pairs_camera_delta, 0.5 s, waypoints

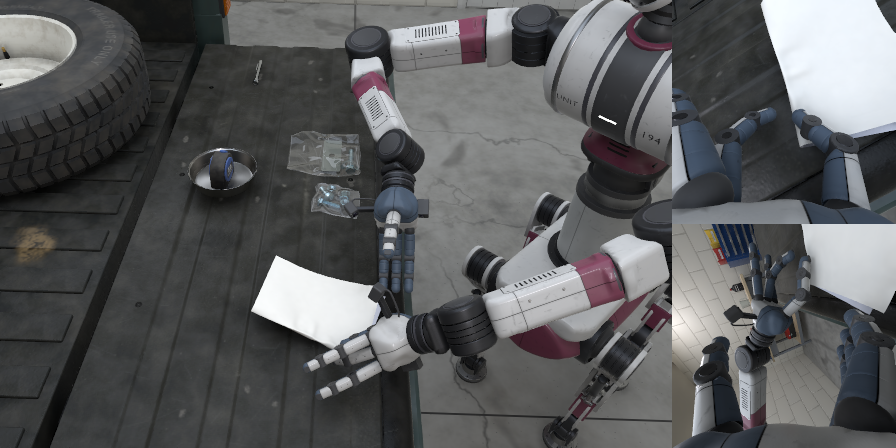R 97 75 1065, -10 89 -44, 16 45 88, 126, tips 0 -76 145, 23 74 146, 0 74 147, -23 74 147. L 12 210 1041, -76 27 58, 50 -32 80, 18, tips 0 19 145, 23 -101 130, 0 -17 146, -23 -103 129. Camera 882, 2 -73 -68

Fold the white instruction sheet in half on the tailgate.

R: position x=+3 y=+19 z=+7 rotation rx=+0.1 ry=+0.1 rz=+0.1 thumb thumb_x=+0 thumb_y=+1 thumb_z=+0 index index_x=+0 index_y=+0 index_z=+0 middle middle_x=+0 middle_y=+0 middle_z=+0 ring ring_x=+0 ring_y=+1 ring_z=+0 | L: position x=+0 y=+1 z=+2 rotation rx=-0.1 ry=+0.1 rz=+0.0 grip=+3 thumb thumb_x=+0 thumb_y=+3 thumb_z=+1 index index_x=+0 index_y=-2 index_z=-2 middle middle_x=+0 middle_y=+0 middle_z=+0 ring ring_x=+0 ring_y=+0 ring_z=+0
